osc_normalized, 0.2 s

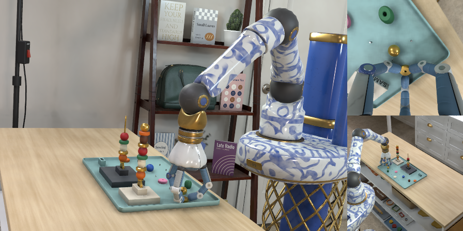R 581 109 8, 0 -1 -100, 6 100 -1, 19, tips 0 -18 133, 15 9 132, -15 9 133. Camera 1315 866 406, -66 -73 -18, -75 65 9

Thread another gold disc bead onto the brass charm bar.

[0.000, 0.000, 0.066, 0.000, 0.000, 0.000, 0.94, 0.000, 0.010, -0.001, -0.013, -0.009, -0.002, 0.008, -0.001, 0.002]
